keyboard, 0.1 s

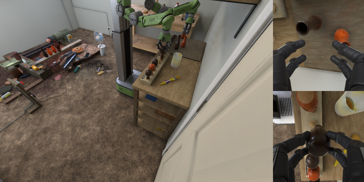R 244 497 942, 10 98 19, 88 0 -48, 28, tips 19 -22 146, 18 22 146, -18 23 146, -18 -24 146. L 555 515 1327, -10 97 -20, 54 22 81, 54, tips 18 35 146, 18 -35 146, -18 -35 146, -18 35 146. Base. Camera 1514, 1 75 66, 100 -1 0

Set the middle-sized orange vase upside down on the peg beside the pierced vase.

R> a9 f2 s4 k3 j1 x15 ring 0 0 1 L> d10 f7 w11 i3 e1 l1 x1
